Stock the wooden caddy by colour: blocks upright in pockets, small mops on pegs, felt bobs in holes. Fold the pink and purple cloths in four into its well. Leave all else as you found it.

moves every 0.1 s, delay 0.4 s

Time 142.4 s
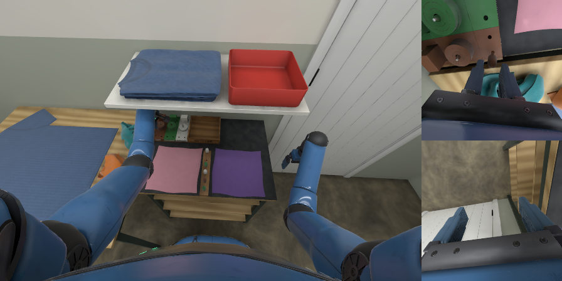C554 R604694350500600500400500504094e571644278 L420677396482598508460500408030e440626311 E503554

L535500469499513500500
L536501468499514500500
L536501468500513500500
L536500468500513500500
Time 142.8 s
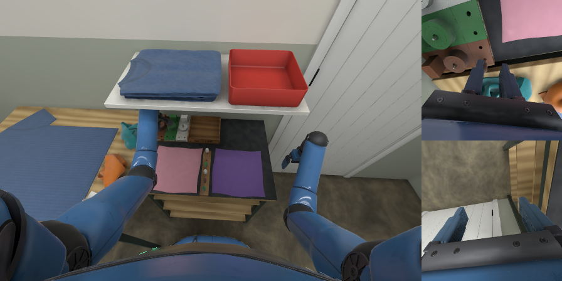C554 R604694350500600500400500504094e571644278 L427675388483598510453501412030e443633303 E503554

L537500468499514500500
L537501467499513500500
L536501467500512499500
L535500467500511499500
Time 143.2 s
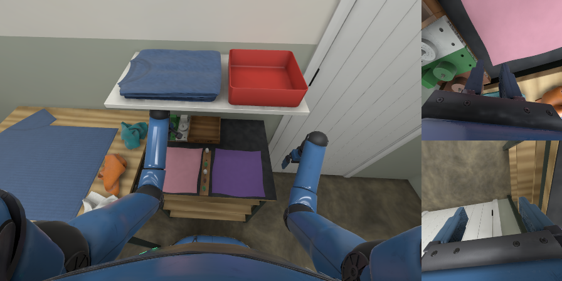C554 R604694350500600500400500504094e571644278 L442675374485598513437500422030e449642290 E503554

L535500467499510500500
L535501467499510500500
L535501467499510500500
L535501467500509500500
